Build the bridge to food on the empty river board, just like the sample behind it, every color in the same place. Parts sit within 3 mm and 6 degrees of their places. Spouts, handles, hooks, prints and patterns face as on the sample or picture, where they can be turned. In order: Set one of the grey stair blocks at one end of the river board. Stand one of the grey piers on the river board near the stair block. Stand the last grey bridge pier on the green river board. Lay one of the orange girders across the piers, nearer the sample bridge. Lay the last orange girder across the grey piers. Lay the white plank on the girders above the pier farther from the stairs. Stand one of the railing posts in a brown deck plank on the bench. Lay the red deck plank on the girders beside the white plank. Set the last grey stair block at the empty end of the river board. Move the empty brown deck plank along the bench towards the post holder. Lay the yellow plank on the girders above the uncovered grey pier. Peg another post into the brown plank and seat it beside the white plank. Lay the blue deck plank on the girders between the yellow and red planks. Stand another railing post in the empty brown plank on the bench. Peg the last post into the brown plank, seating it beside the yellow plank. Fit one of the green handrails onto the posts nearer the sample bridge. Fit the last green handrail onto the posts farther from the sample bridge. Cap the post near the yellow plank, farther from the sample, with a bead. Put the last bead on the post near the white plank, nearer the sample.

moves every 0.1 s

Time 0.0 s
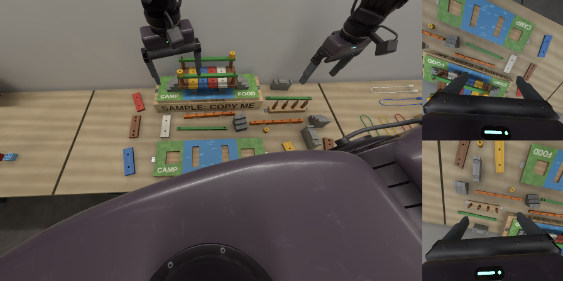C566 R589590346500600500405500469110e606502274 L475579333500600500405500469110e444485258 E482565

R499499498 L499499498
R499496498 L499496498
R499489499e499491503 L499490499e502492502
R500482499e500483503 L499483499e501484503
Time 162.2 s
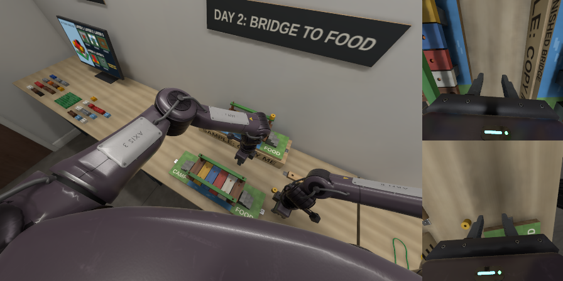C557 R574679274500600500439500421041e627563249 L539669326500600500561500579041e475563306 E508556

L502498496 B480476450
B476472442
R502500497 B475471441
B478475446
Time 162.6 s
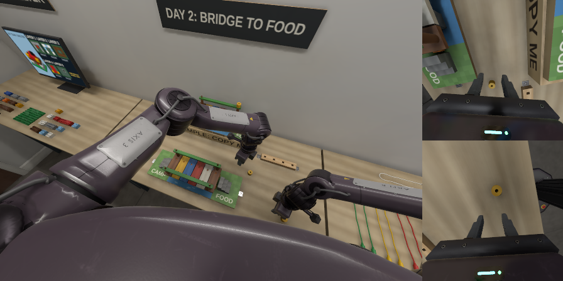C557 R572679274500600500438500421041e625563248 L538669327499600500561500579041e475563307 E508556

B483481458
B490489476
hold
hold
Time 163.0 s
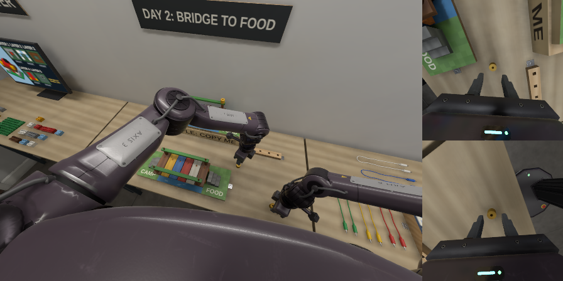C556 R572679276500600500438500421041e625564250 L536669328499600500561500579041e474564309 E508556

hold
hold
hold
hold
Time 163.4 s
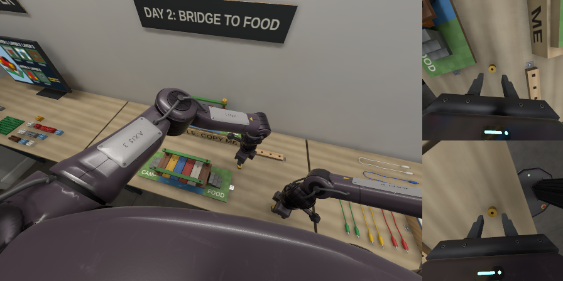C557 R573679274500600500438500421041e626563248 L538669327499600500561500579041e476563307 E508556

hold
hold
hold
hold
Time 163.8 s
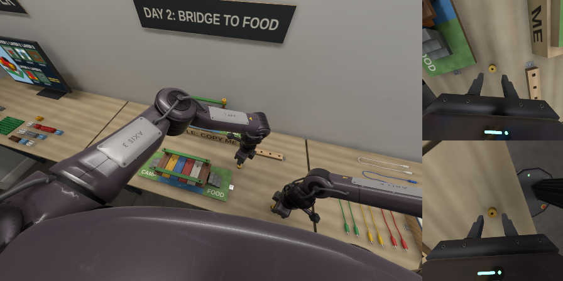C557 R573679275500600500438500421041e626563248 L538669327499600500561500579041e476563307 E508556

L499505498
L500513498
L500521498
L499526499
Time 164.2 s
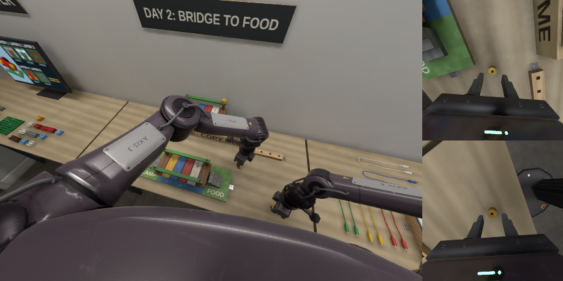C557 R573679275500600500438500421041e626563248 L538676327499600500561500579041e477567306 E508556

L498527499e507525488
L498524499500500499500
L498519498
L499513499501500500460
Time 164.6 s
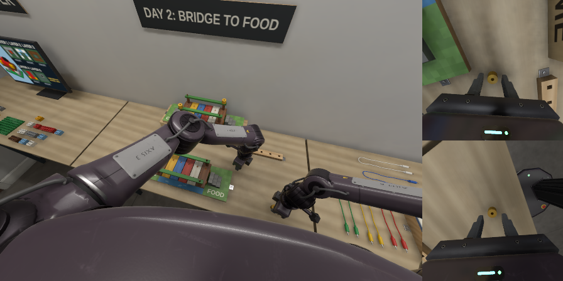C557 R573679275500600500438500421041e626563248 L538686327500600500561500579041e480576302 E508556

L499506499
hold
hold
L498499499
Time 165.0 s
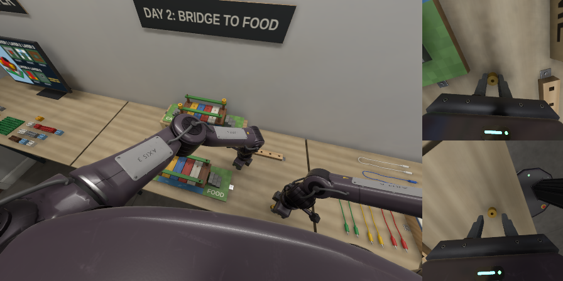C557 R573679275500600500438500421041e626563248 L538688327500600501561500579023e481577301 E508556

hold
L498498498
L496491498
L492481498
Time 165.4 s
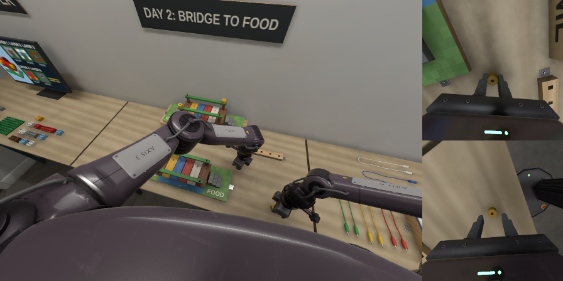C557 R572679275500600500438500421041e626563248 L537685327500600501561500579022e479576302 E508556

L481471497
L470465495499500500500
L462460494
L457457493
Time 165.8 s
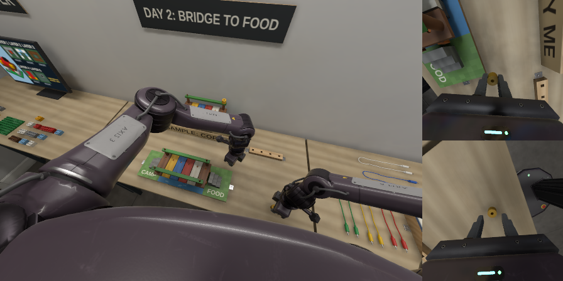C557 R573679275500600500438500421041e626563248 L524669325500600501561500579022e462566312 E508556

L456456493
L455458492
L453461492
L450467492
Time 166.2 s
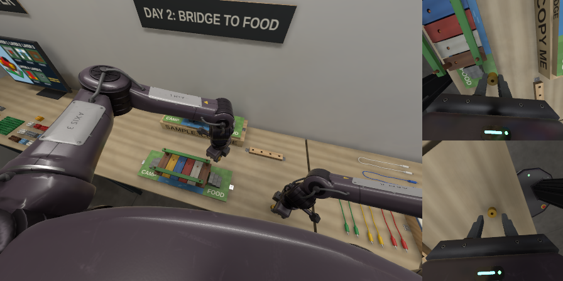C557 R573679275500600500438500421041e626563248 L504651322500600501561499579022e439554315 E508556

L444478492
L440488491
L438495490e443493481
L439499490500500500500e446495476
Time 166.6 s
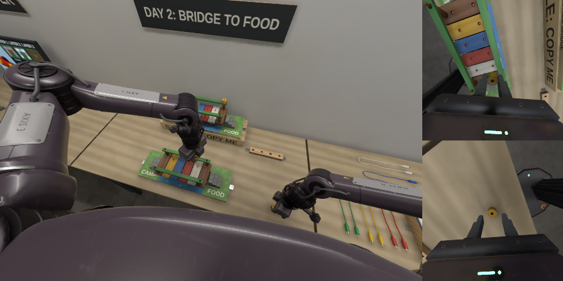C557 R573679274500600500438500421041e627563248 L478646318500600500561500579022e414549309 E508556

L439500491e446496470
L439500491e449496465
L439500490
L440500490
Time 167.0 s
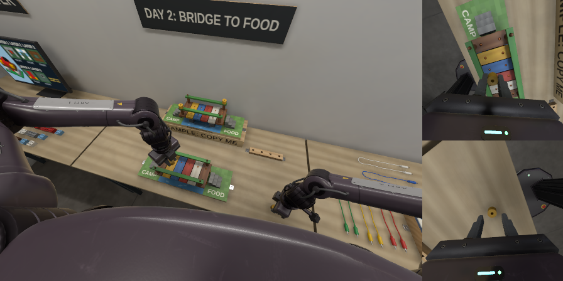C557 R573680275500600500438500421041e627563248 L455647314500600500561500579022e390549293 E508556

L446501492
L455504493
L470506495
L484507497
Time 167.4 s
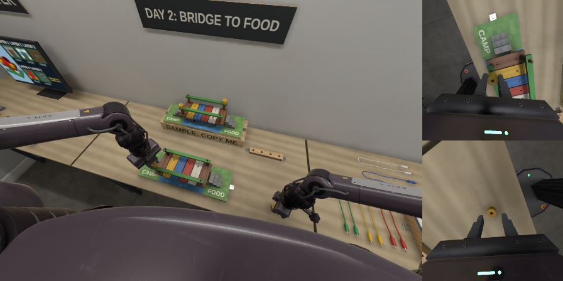C557 R573680275500600500438500421041e627563249 L435649312500600500561500579022e378551276 E508556

L494505499
hold
hold
L500499498
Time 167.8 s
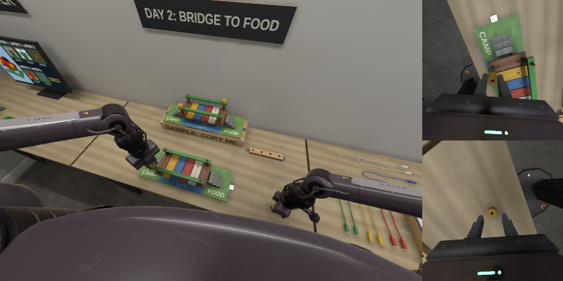C557 R573680275500600500438500421041e627563248 L434650311500600500561500579022e377551274 E508556

hold
hold
R501500498 L501499500
hold
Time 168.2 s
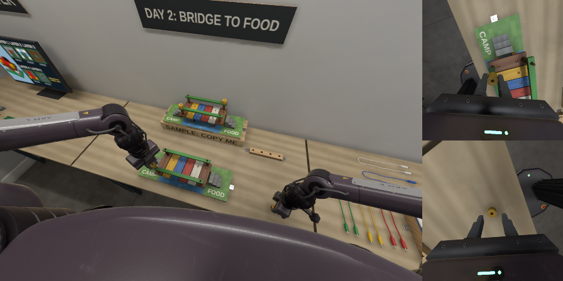C557 R574680275500600500438500421041e627563248 L434650312500600500561500579022e377551275 E508556

hold
L501500499
hold
hold
hold
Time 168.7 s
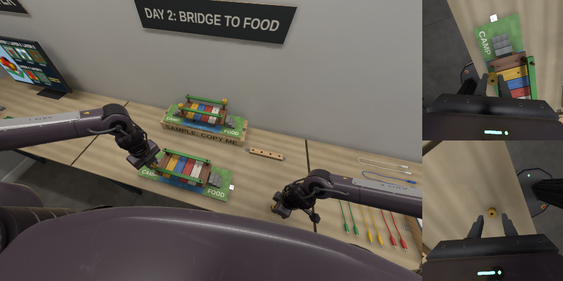C557 R573680275500600500438500421041e627563248 L434650312500600500561500579022e377551275 E508556

L500501498
L500503498
L500504498
L500504499
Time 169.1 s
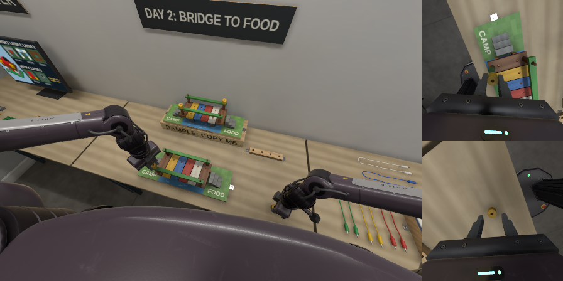C557 R573680275500600500438500421041e627563248 L434652311500600500561500579022e377552275 E508556

L500504499
L500504499
L500504499
L500504499
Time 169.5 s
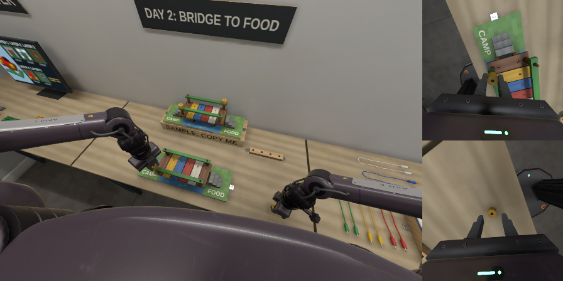C557 R573680275500600500438500421041e627563248 L434654311500600500561500579022e378552276 E508556

L500504499
L500503499
hold
hold
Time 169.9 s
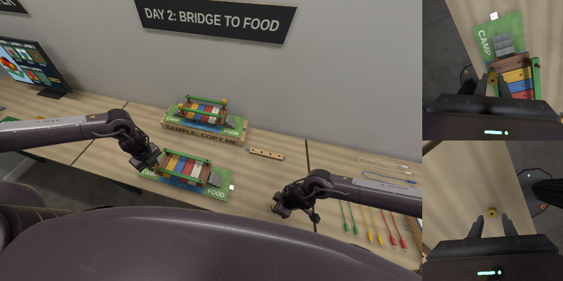C557 R573680275500600500438500421041e627563248 L434655311500600500561500579022e378553276 E508556

R501505499 L500500499500500500514
R502510499
R502514500e497510503
R501516500500499500500e497513502
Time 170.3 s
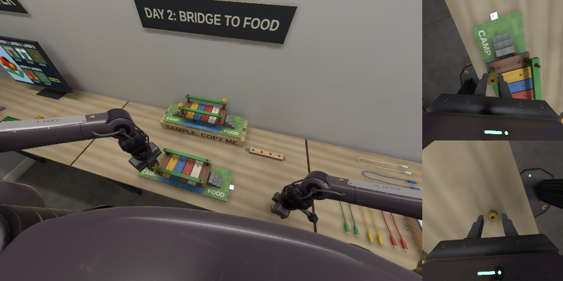C557 R574684275500600500439500421041e626565249 L434655311500600500561500579029e378552276 E508556

R500514499 Le501498503
R500510499501500500460
R500506499
hold
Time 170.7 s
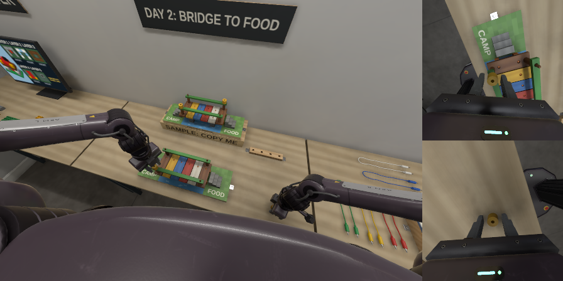C557 R574689275500600500439500421041e625568250 L434655311500600500561500579036e378552276 E508556

hold
hold
hold
hold
hold
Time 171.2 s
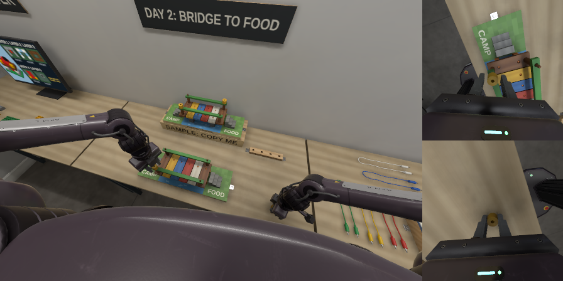C557 R574689275500600500439500421022e625568250 L434655311500600500561500579036e378552276 E508556

R500498499 L500498499
R499492500 L500492499
R496485501 L499485499500500500504
R485481507 L495481499
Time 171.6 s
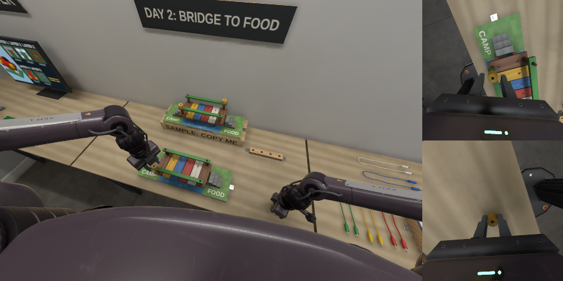C557 R573684275500600500439500421022e626567249 L434650311500600500561500579036e377551275 E508556

R474478514 L490483500
R463477521 L481492503
R456477526 L472504505
R453477527e471503549 L468520504
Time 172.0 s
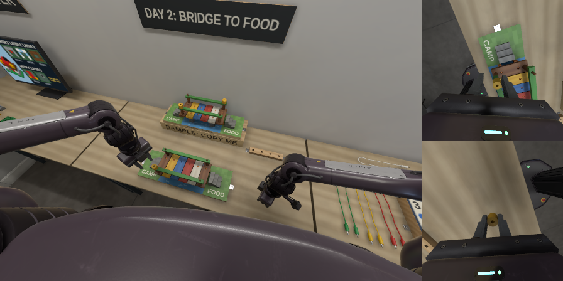C557 R555674286500600501439500421022e619569262 L424649313500600500561500579040e374552268 E508556

R452476527e466501548 L469532503
R452476526e464499544 L473534503
R453476526e461497540 L478531502501501500500
R454476526e458487539 L485523501
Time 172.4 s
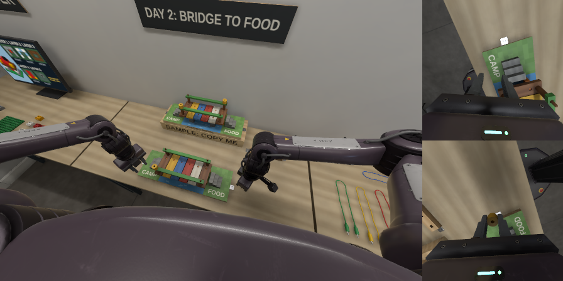C557 R534664297500600500439500421022e604568282 L413664314500600500562500579040e374554266 E508556

R454477526e454476538 L491514501
R454477527e453475532 L496506500
R453476526e451474526
R453476526500500501500e452476520
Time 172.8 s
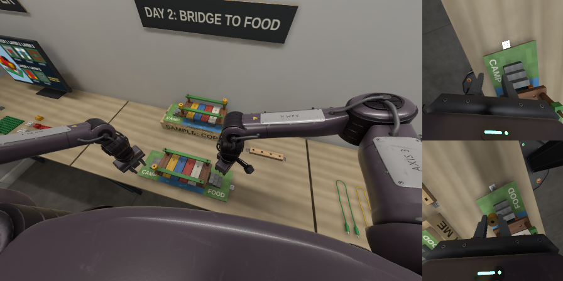C557 R513653310501600500439500421022e583557296 L412666315500600500562500579040e374554266 E508556

R455478526e453483515
R459483523e456484510
R466490519e460487506
R479501512e473496503
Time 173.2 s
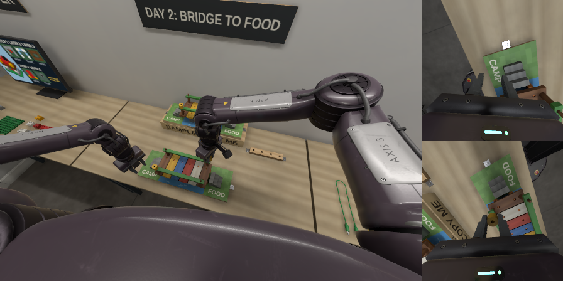C557 R496647320500600500439500421022e564550301 L412667315500600500562500579040e375554266 E508556

R490508506e484504501
R497506501e494507501
Re498503501
hold
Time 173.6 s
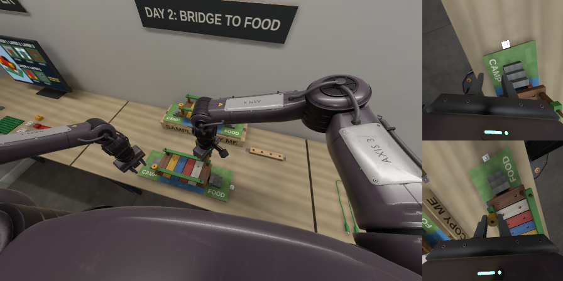C557 R494650321500600500439500421022e560551301 L412667315500600500562500579040e374555266 E508556

hold
R501500499
hold
R502499499
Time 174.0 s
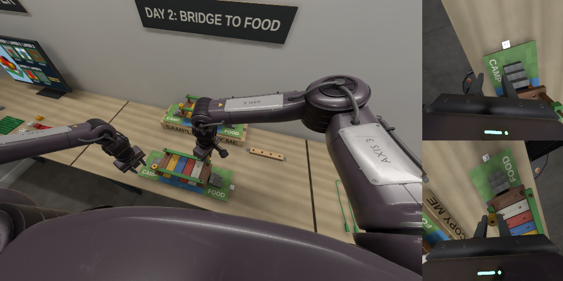C557 R495650321500600500439500421022e560551301 L412667315500600500562500579040e375554266 E508556

hold
R502499499
hold
hold
R501500499
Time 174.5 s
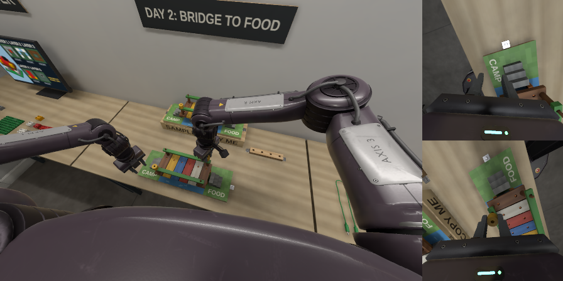C557 R495650321500600500439500421022e560551301 L412667315500600500562500579040e374554266 E508556

R501502499
R502504499
R502504499
R501504499
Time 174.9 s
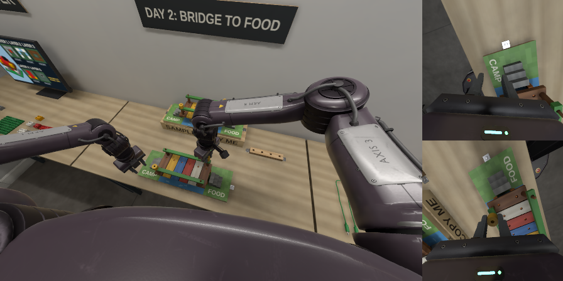C557 R495652321500600500439500421022e560552301 L412667315500600500562500579040e374554266 E508556

R501504499
R501504499
R501504499
R501504499
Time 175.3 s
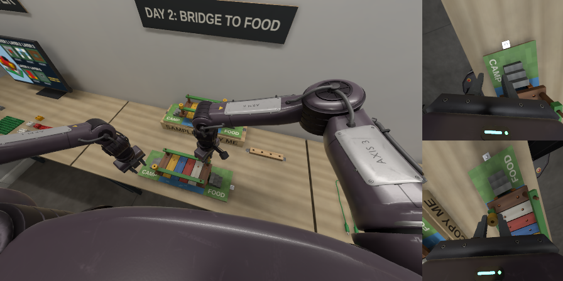C557 R495654321500600500439500421022e560554301 L412667315500600500562500579040e374555266 E508556

R501504499
R501504498
R501503498
hold
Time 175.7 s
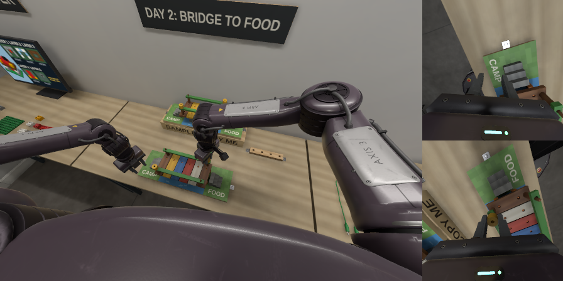C557 R495655321500600500439500421022e560555301 L412667315500600500562500579040e374554266 E508556

hold
R501500499500500500514
hold
hold
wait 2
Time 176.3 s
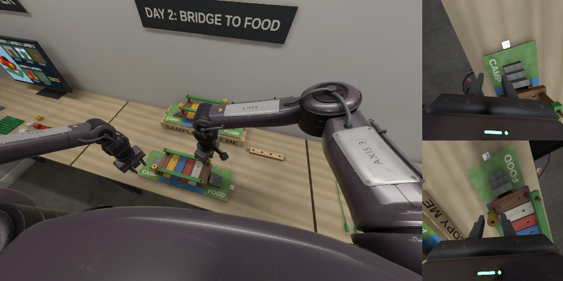C557 R495656321500600500439500421036e559555301 L412667315500600500562500579040e374554266 E508556

hold
R500496499
R501487499
R502481497500500500534
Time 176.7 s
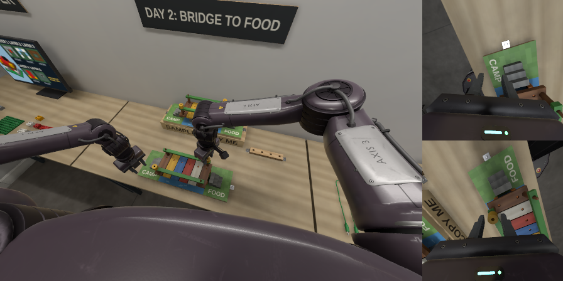C557 R495652321500600500439500421036e560554301 L412667315500600500562500579040e375554266 E508556

R505480494
R511481487
R519483475e520480497
R527486465e525477495
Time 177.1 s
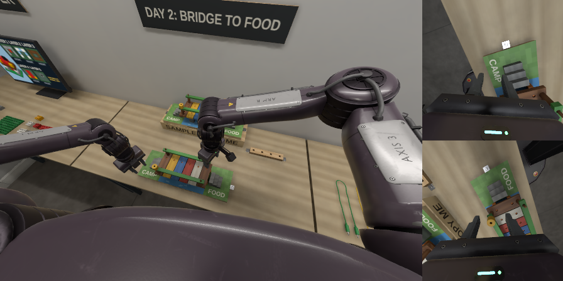C557 R501644313500600500439500421065e567547300 L412667315500600500562500579040e375554266 E508556

R530488461e529485493 Le501502502
R527490465
R520493474
R512495484
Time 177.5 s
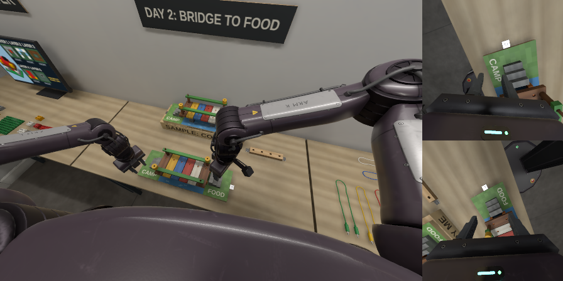C557 R511640300500600500439500421070e578542297 L412666315500600500562500579040e374555266 E508556

hold
R501500498
hold
hold
hold
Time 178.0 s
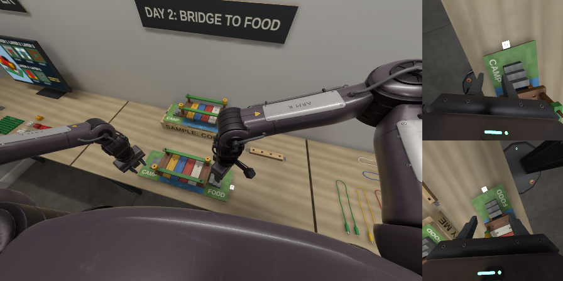C557 R512640299500600500439500421070e580542297 L412667315500600500562500579040e374555266 E508556

hold
R501499498
R501499498
hold
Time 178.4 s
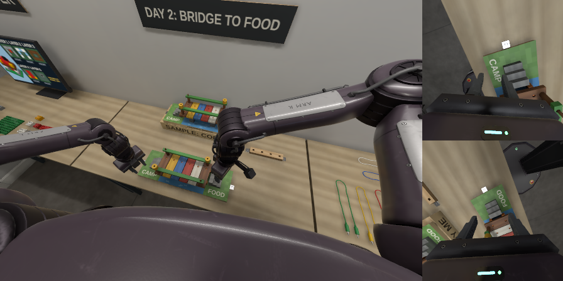C557 R512640299500600500439500421070e580542297 L412667315500600500562500579040e374555266 E508556

hold
hold
hold
hold
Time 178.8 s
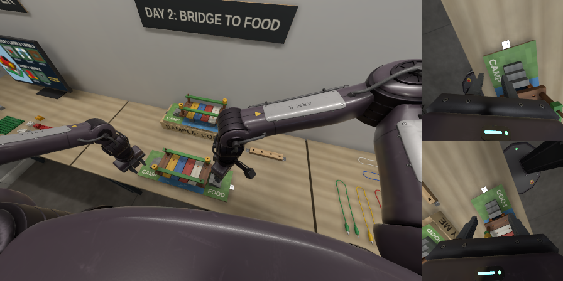C557 R512640299500600500439500421070e580542297 L412667315500600500562500579040e374555266 E508556

done
